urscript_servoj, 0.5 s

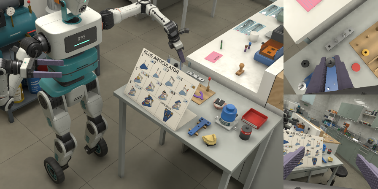R joints 5 40 54 136 -63 81 -28, 341 -254 1248, 59 80 -7, 79 -57 23, 128. L joints 102 95 -102 111 65 -86 -99, 384 581 967, 18 36 -91, 90 -44 0, 20. Torso joints 386. Base. Camera 1530 -913 2218, -54 54 -64, 68 73 5
servoj([0.0818, 0.7003, 0.9463, 2.3748, -1.0945, 1.4140, -0.4815]) # right
rq_move(0) # right
servoj([1.7757, 1.6596, -1.7850, 1.9385, 1.1376, -1.4926, -1.7307]) # left
rq_move(215) # left
set_torso([0.386])
set_base([0.000, 0.000, 0.0000])

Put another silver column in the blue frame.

servoj([1.6835, 1.6457, -1.8503, 1.9226, 1.0831, -1.3536, -1.6663]) # left
rq_move(254) # left
set_base([0.000, 0.000, -0.0001])
